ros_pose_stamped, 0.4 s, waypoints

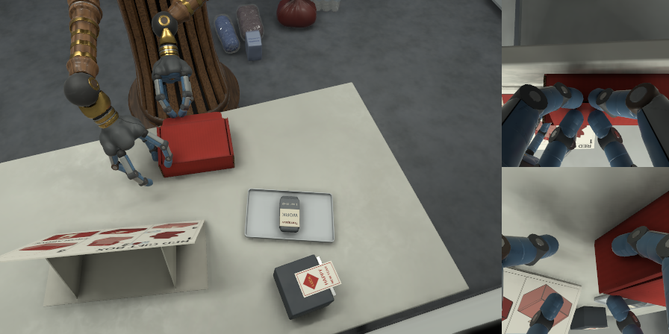R 783 -144 65, 42 35 -84, 9 90 42, 85, tips 0 -53 178, 52 0 179, -1 52 178, -53 0 179. L 594 -38 53, 86 -9 -50, -28 74 -61, 16, tips 0 19 179, 18 1 179, 0 -17 178, -18 0 178. Base. Camera 1356 -6 992, -47 13 -87, 26 96 0
right_pose: {position: {x: 0.7825, y: -0.1443, z: 0.0649}, orientation: {x: 0.089, y: 0.955, z: 0.201, w: 0.200}}
right_gripper: {position: 0.0854}
right_thumb: {thumb_x: 0.0000, thumb_y: -0.0526, thumb_z: 0.1784}
right_index: {index_x: 0.0521, index_y: 0.0001, index_z: 0.1786}
right_middle: {middle_x: -0.0013, middle_y: 0.0524, middle_z: 0.1784}
right_ring: {ring_x: -0.0527, ring_y: 0.0001, ring_z: 0.1792}
left_pose: {position: {x: 0.5941, y: -0.0377, z: 0.0531}, orientation: {x: -0.290, y: 0.816, z: -0.214, w: 0.451}}
left_gripper: {position: 0.0156}
left_thumb: {thumb_x: 0.0000, thumb_y: 0.0186, thumb_z: 0.1788}
left_index: {index_x: 0.0180, index_y: 0.0006, index_z: 0.1787}
left_middle: {middle_x: 0.0003, middle_y: -0.0166, middle_z: 0.1779}
left_ring: {ring_x: -0.0179, ring_y: -0.0001, ring_z: 0.1783}
base: {forward: 0.0000, left: 0.0000, turn_left: 0.000}

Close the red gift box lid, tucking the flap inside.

right_pose: {position: {x: 0.7761, y: -0.1440, z: 0.0627}, orientation: {x: 0.086, y: 0.956, z: 0.198, w: 0.198}}
right_gripper: {position: 0.0842}
right_index: {index_x: 0.0518, index_y: 0.0000, index_z: 0.1785}
right_middle: {middle_x: 0.0043, middle_y: 0.0512, middle_z: 0.1793}
right_ring: {ring_x: -0.0526, ring_y: 0.0001, ring_z: 0.1793}
left_pose: {position: {x: 0.6044, y: -0.0387, z: 0.0764}, orientation: {x: -0.289, y: 0.812, z: -0.218, w: 0.458}}
left_gripper: {position: 0.0181}
left_thumb: {thumb_x: 0.0000, thumb_y: 0.0182, thumb_z: 0.1791}
left_index: {index_x: 0.0182, index_y: 0.0003, index_z: 0.1789}
left_middle: {middle_x: -0.0006, middle_y: -0.0198, middle_z: 0.1799}
left_ring: {ring_x: -0.0182, ring_y: -0.0003, ring_z: 0.1790}
